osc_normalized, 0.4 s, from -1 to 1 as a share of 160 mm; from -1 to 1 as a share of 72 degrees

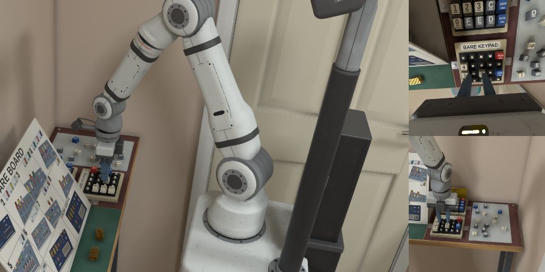R 442 -148 60, 0 0 -100, 12 -99 0, 24. Base. Camera 119 1109 977, 4 -86 -51, -98 -12 13

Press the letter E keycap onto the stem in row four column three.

[0.082, -0.548, 0.000, -0.001, 0.002, 0.021, 0.56, 0.000, 0.000, 0.000]
